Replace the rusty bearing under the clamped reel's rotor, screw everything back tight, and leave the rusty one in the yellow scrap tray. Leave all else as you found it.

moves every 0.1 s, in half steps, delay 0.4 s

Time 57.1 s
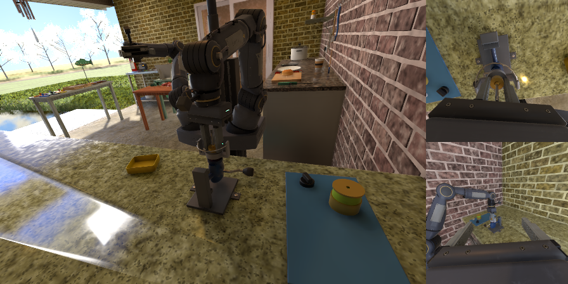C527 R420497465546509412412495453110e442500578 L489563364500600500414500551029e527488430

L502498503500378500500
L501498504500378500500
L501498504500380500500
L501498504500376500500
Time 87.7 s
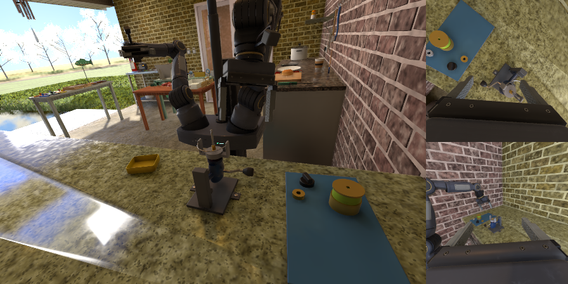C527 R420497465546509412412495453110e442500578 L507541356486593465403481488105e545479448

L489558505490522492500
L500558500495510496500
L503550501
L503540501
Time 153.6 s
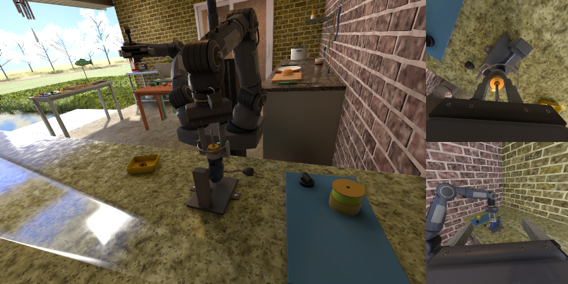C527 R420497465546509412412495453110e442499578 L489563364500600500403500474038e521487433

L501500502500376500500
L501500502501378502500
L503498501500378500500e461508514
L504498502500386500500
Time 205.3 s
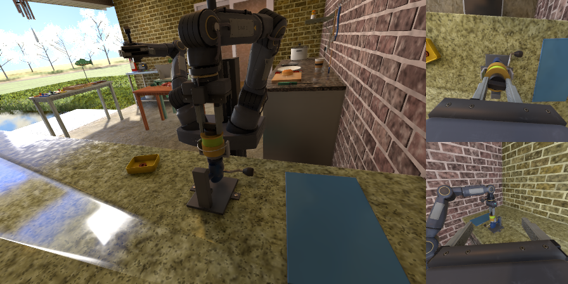C527 R420497465546509412412495453110e442500578 L489550364499600500591500458037e540492423

L501498502500414500500
L501498502500392500500
L503498501500380500500
L502498503500380500500
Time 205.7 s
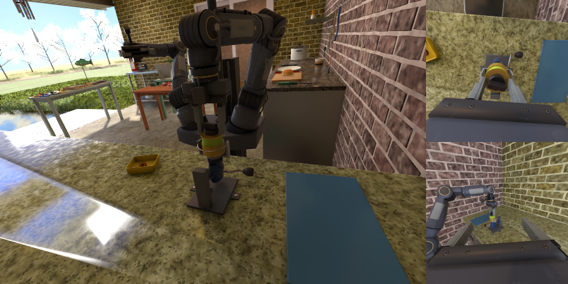C527 R420497465546509412412495453110e442500578 L489550364500600500593500464049e540492424

L502498503500380500500e478488515
L501498502500380500500
L501498502500376500500
L501498502500378500500
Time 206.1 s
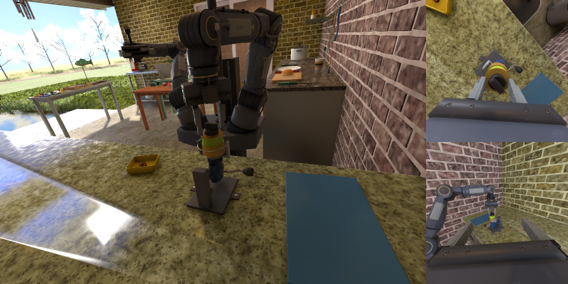C527 R420497465546509412412495453110e442500578 L489550364500600500593500536049e537491426

L501498502500378500500
L503498501500376500500
L501500502501378502500
L501500502501378502500
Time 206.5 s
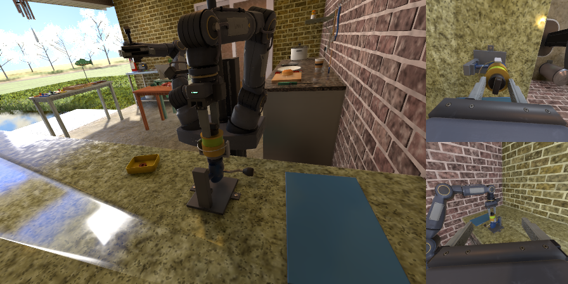C527 R420497465546509412412495453110e442500578 L489550364500600500530500595049e533489428

L501500502500376500500
L501498502500376500500
L501498502500376500500
L502498503500378500500
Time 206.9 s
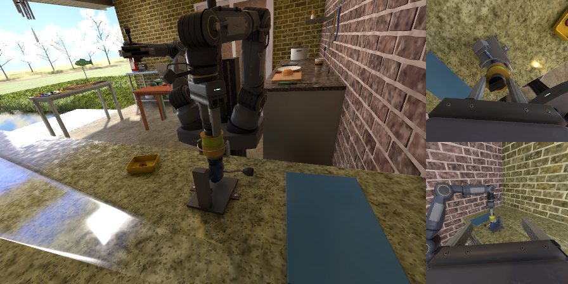C527 R420497465546509412412495453110e442500578 L489550364500600500445500584049e530488430

L502500503500378500500
L501500502500378500500
L501498502500376500500
L501498502500376500500
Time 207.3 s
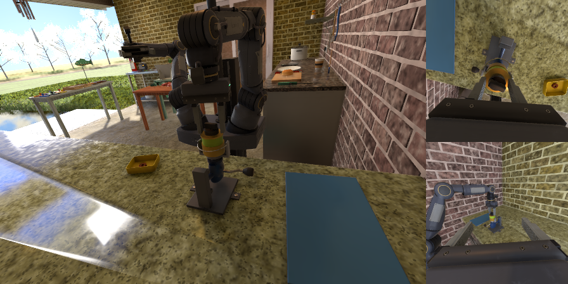C527 R420497465546509412412495453110e442500578 L489550364500600500400500508049e526487433

L503498501500380500500
L503498501500380500500
L501498502498378501500
L501500502498378501500
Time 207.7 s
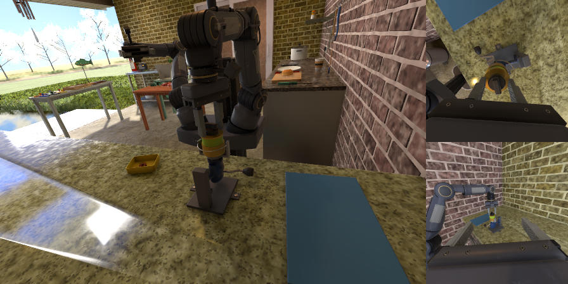C527 R420497465546509412412495453110e442500578 L489550364500600500432500427049e522486435

L502500503500384500500
L504498502500398500500
L503498501500426500460
L501500502500464500460
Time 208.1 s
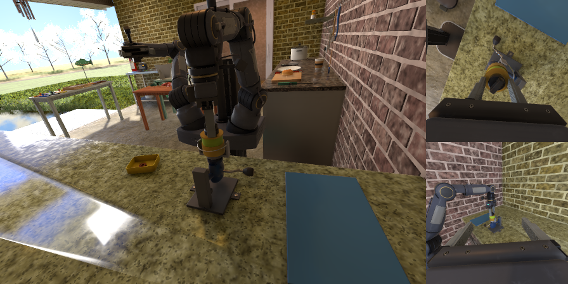C527 R420497465546509412412495453110e442500578 L489550364500600500513500401049e517486437

L501500502500490500460
hold
L501498502500502500462
hold
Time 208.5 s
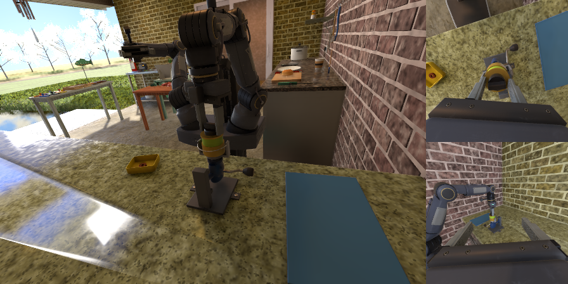C527 R420497465546509412412495453110e442500578 L489550364500600500576500435049e513486439

hold
hold
hold
hold
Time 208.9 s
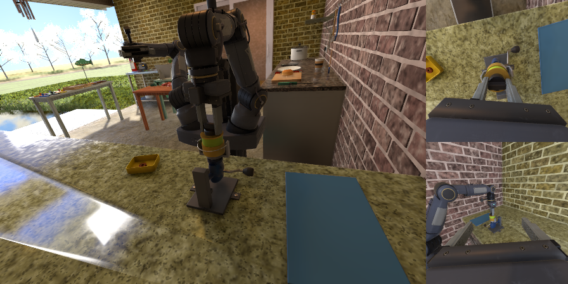C527 R420497465546509412412495453110e442500578 L489550364500600500579500438037e512487439

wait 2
L501498502500534500500
L501498502500570500500
L501498502500596500500
L501498502500606500500
L501498502500610500500
L501498502500614500500
L501498502500616500500
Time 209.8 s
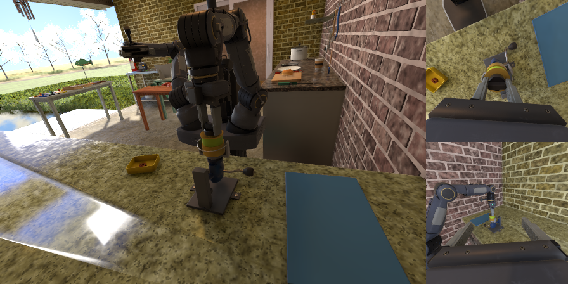C527 R420497465546509412412495453110e442500578 L489550364500600500561500420037e514486438

L501498502500612500500
L501498502500614500500
L501498502500614500500
L501498502500612500500e513502494
